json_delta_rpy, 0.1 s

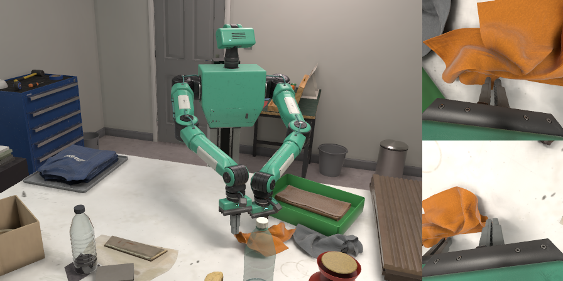R 829 -114 881, 13 0 -99, 25 -97 3, 2. L 734 19 814, -1 6 -100, 19 -98 -6, 8. Base. Camera 2026 -377 1687, -93 13 -35, 13 99 2

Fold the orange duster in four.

{"right": {"grip": 0.00}, "left": {"position": {"x": 0.1, "y": 0.8, "z": -0.2}, "grip": 0.05}}
